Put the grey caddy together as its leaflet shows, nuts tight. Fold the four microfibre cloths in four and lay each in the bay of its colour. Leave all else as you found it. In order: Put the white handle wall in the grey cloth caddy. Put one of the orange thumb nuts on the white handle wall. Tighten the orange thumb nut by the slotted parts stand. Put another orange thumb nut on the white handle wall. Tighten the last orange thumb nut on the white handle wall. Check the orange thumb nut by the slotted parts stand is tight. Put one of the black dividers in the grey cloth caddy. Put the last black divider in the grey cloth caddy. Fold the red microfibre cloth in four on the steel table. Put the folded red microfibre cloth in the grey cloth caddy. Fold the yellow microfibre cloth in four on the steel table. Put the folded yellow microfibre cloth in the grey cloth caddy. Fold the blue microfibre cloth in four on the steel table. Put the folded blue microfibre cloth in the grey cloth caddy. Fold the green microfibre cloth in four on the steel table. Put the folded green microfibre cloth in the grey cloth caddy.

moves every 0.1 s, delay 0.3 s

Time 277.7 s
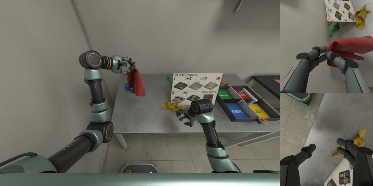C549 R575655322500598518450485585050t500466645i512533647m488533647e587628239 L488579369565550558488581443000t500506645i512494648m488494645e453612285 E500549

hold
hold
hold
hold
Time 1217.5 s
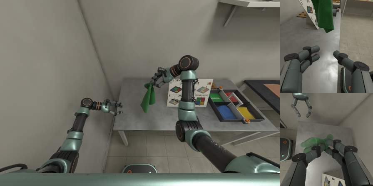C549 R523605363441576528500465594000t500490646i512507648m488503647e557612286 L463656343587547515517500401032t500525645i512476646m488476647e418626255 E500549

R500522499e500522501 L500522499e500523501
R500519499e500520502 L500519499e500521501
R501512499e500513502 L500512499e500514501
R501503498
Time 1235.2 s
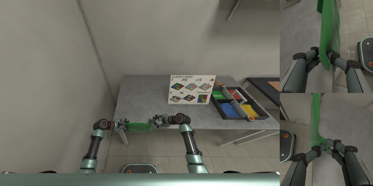C549 R529677329440574531500462592000t500490646i512507648m488503647e565633232 L474687325560573533502540408000t500506643i512493645m488493645e439633227 E500549

R500515525508500500500t500515493i500487494m500487494 L500506517507500500500
R501513523509500500500t500514494i500488495m500489495 L500505516507500500500
R501511522509500500500t500515493i500487494m500487494 L500504515507500500500
R500510521508500500500t500517492i500485493m500486493 L500504514508500499500
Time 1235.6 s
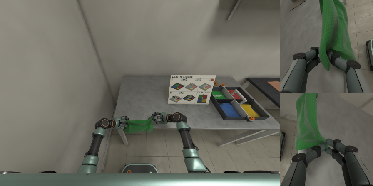C549 R529684342440569540500450587000t500490646i512507647m488503647e564633241 L474690334561568540502549413000t500506643i512492645m488493645e439633233 E500549

R500510520508500500500t500512495i500490495m500490495 L500504515509500499500
R500510520508500501500t500511496i500490496m500491496 L499505515508500499500
R501510520508500501500 L499504515508500500500
R501506513505500500500 L499502510505500500500
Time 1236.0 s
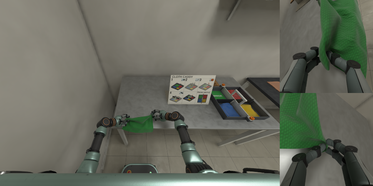C549 R529689351439564547500440580000t500490645i512507647m488503647e563632248 L474692341561563547503558419000t500506643i512492645m488493645e439633237 E500549

Rt500511495
hold
hold
hold
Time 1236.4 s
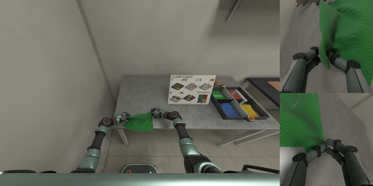C549 R529693358439559552500434575000t500490646i512507648m488504648e563630253 L474694346562559552503565424000t500506643i512492645m488493645e438633240 E500549

hold
R499500500 L501499500
R499500501 L501499500
hold
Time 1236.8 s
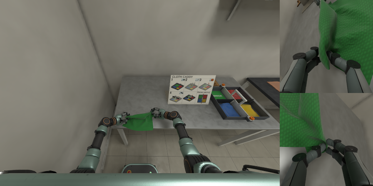C549 R529693358439559553500434575000t500490646i512507648m488504648e563631253 L474693346562559553503565424000t500506643i512492645m488493645e438633240 E500549

R500499499501500500500
hold
hold
R500498499
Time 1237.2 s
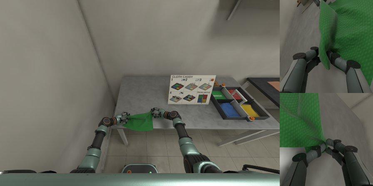C549 R529693359439559553500434575000t500490646i512507648m488504648e563630253 L474693346562559552503565424000t500506643i512492645m488493645e439633240 E500549

Rt500509496i500492496m500492496 L500498500t500489495i500510496m500510496
R500498499t500502498i500499498m500502498 L500497500t500499499i500502499m500502499
R500498499t500500499i500501499m500505499 Lt500508502i500495501m500494501
R500497499t500491500i500511499m500514499 L500498499t500513502i500490501m500489501
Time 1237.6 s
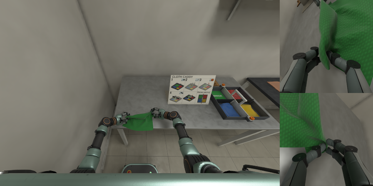C549 R529693358439559553500433574000t500490646i512507648m488504648e563630253 L474693346562559552503565424000t500506643i512492645m488493645e439633240 E500549

Rt500496501i500505499m500508500 L500498499t500511503i500491502m500491502
R500497499t500489501i500511500m500512500 L500497500t500511502i500490501m500490501
Lt500506500
Rt500494500 Lt500503500m500496500
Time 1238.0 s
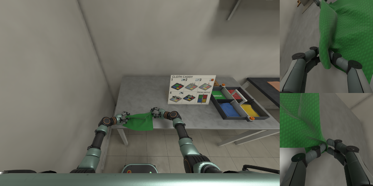C549 R529692358439559553500433574008t500486645i512512647m488512646e563631252 L474693346562559552503565424011t500515644i512487646m488486646e439633240 E500549

Lt500501500
hold
hold
R507495497497500500500t500499500i500501500m500501500 L494494498498501500500t500501500i500499500m500499500
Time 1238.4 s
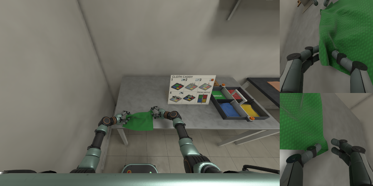C549 R529692358439559553500433574025t500478646i512520647m488521646e563631252 L474692346562559552503565424026t500522646i512479647m488479647e439633240 E500549

R514492495495500500500t500497500i500503500m500503500 L488488498496502501500t500503500i500497500m500497500
R517488492492501500500 L484483497493502502500
R514485490490501500500 L483480497491501502500
R509482489489500500500 L483479496490500501500
R505481488490500499500 L485479496491500501500
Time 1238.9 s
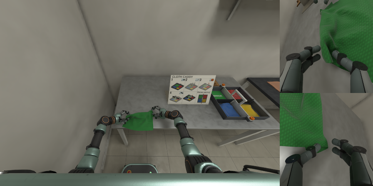C549 R533690357439561550500437577028t500477646i512522647m488522647e566631251 L471690346562561549501562422029t500524646i512477647m488477647e435633240 E500549

R503484489491500499500 L488482497492500501500
R501488491493501500500 L492487498494500501500
R501493496496500500500 L496492498496500500500
hold
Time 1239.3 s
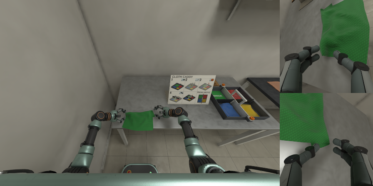C549 R536684353440569541500449586031t500475646i512523647m488524647e569631250 L464682344561568540499551414032t500525646i512476647m488476647e430632242 E500549

hold
hold
R494501493499500500500 L502504497499500500500
R488505487497500500500 L504509494497500501500
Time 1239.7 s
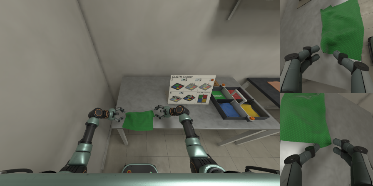C549 R537682351440571538500453588031t500475646i512523647m488524647e569631250 L463679344560571537499547412032t500525646i512476647m488476647e429632243 E500549

R482508481496500500500 L506514492496500501500
R480509478496501499500 L507517490495500501500
R479511476495501499500 L508519490494500501500
R480512478495500500500 L506519492495499501500
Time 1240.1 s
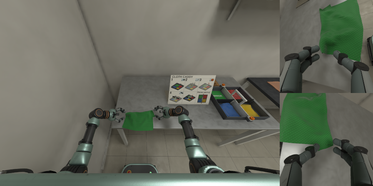C549 R533683348440572536500456590031t500475646i512523647m488524647e566631247 L464682343560572535499545411032t500525646i512476647m488476647e431632243 E500549

R484517483497500500500 L504520496
R490522489498500500500 L501521498499500500500
R496522495 L500518499
R499517498 L500513499
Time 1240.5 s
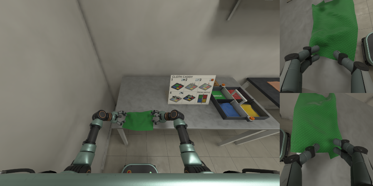C549 R526687340441574532501461592031t500475646i512523647m488524647e561633243 L466689340559575531499539408032t500525646i512476647m488476647e433632243 E500549

R500510499
L500502499
R501501499500500499500
Rt500498500
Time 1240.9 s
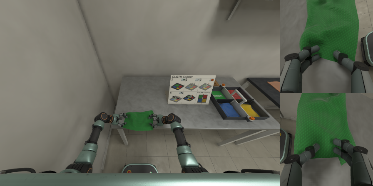C549 R523696337441574531501463593031t500476646i512523647m488524647e558633242 L467697340559575530499538407031t500524645i512476647m488476647e434632245 E500549

Lt500503501
L500502499
R506501499t500497501 L504502495t500504501
R510501499 L508502491
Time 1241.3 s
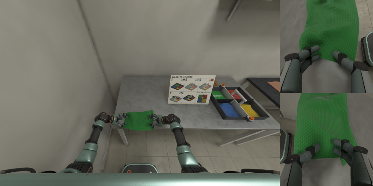C549 R523697338441575531501463593030t500476645i512523647m488524647e558633243 L467697340559575530499538407030t500523645i512476647m488476647e434632246 E500549

R513502498 L512502489
R514502497t500496501 L513502488t500506502
R515503497 L513502487500499501500
R514503497t500495501 L512503488t500507502
R509503497 L508503492t500508502
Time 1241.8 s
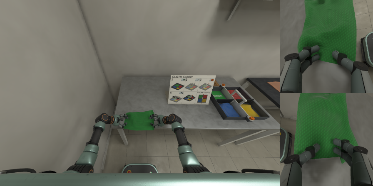C549 R527697338441575531501462593030t500477645i512523647m488524647e562633243 L470697337559575530499538407029t500522645i512476647m488476647e437633242 E500549

R505503498t500494501 L504503495t500509502
hold
Rt500493502 Lt500510503
Lt500511503
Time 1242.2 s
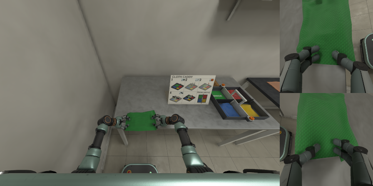C549 R531697337441574531501462593029t500477645i512523647m488524647e564632243 L473697335558575531500538408029t500522644i512476647m488476647e440633240 E500549

R502503496t500493502 Lt500512503
R502504494
Rt500492502 Lt500512503
Lt500513503
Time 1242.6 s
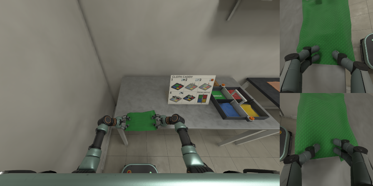C549 R531697337441575531501462593030t500477645i512523647m488524647e564632243 L474697335558575531500538408029t500522645i512476647m488476647e440633240 E500549

Rt500490503
Lt500513503
R502501496t500485503i500504500m500504500 L501502496t500517502i500497500m500497500
R504492494500499499500t500482502i500505500m500505500 L499492494t500520502i500495500m500495500
R506483490502499499500t500482502 L495484491501501500500t500520501
R510485484508499500500t500487500 L489485486508501499500t500514500
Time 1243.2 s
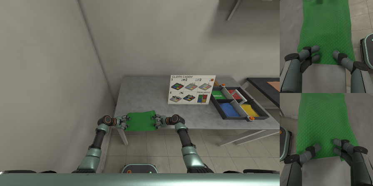C549 R531697337441574531501462593029t500477645i512524647m488524647e564633242 L474697335559575531500538408031t500524645i512476647m488476647e440633239 E500549

R514492478515499501500t500503499 L484493481515501498500t500495499
R517498473518498502500t500509499 L481499476518502498500t500488499
R517500474519498502500t500510499 L481500477519502498500t500488499
R517501476519498502500 L481501479519502498500t500493499
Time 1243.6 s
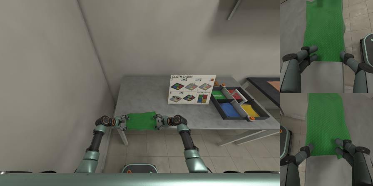C549 R534692332441573535500456590052t500459647i512528647m488529647e568632230 L470692330559573535499544410055t500544647i512471647m488471647e435633229 E500549

R517502476519498501500 L481502480519502498500
R514504477519498501500 L484505480519502498500
R509507478518498502500 L489508481518502498500
R505513481518498502500 L495513482518501498500
